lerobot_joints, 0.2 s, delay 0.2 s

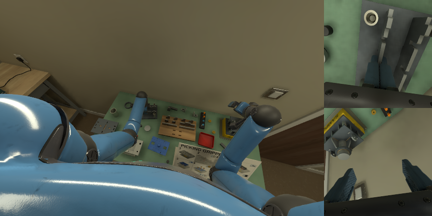R joints 10 10 140 0 -112 16, 500 -290 384, 61 -10 -79, 38 91 18, 94. L joints 9 17 69 0 -87 -82, 534 285 42, 0 0 -100, 96 29 0, 6. Torso joints 841. Base. Camera 96 18 902, 51 14 -85, 27 -96 0
{"right_j1.pos": 10.1, "right_j2.pos": 9.9, "right_j3.pos": 140.2, "right_j4.pos": 0.2, "right_j5.pos": -112.1, "right_j6.pos": 16.4, "right_grip.pos": 100, "left_j1.pos": 8.7, "left_j2.pos": 17.4, "left_j3.pos": 69.4, "left_j4.pos": 0.0, "left_j5.pos": -86.7, "left_j6.pos": -81.9, "left_grip.pos": 6, "t1.pos": 840.6, "forward.pos": 0.0, "left.pos": 0.0, "turn_left.pos": 0.0}

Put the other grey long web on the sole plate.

{"right_j1.pos": 10.1, "right_j2.pos": 9.9, "right_j3.pos": 140.2, "right_j4.pos": 0.2, "right_j5.pos": -112.1, "right_j6.pos": 16.4, "right_grip.pos": 100, "left_j1.pos": 8.7, "left_j2.pos": 17.5, "left_j3.pos": 69.2, "left_j4.pos": 0.0, "left_j5.pos": -86.4, "left_j6.pos": -81.9, "left_grip.pos": 19, "t1.pos": 840.5, "forward.pos": -0.2, "left.pos": 0.1, "turn_left.pos": 0.0}
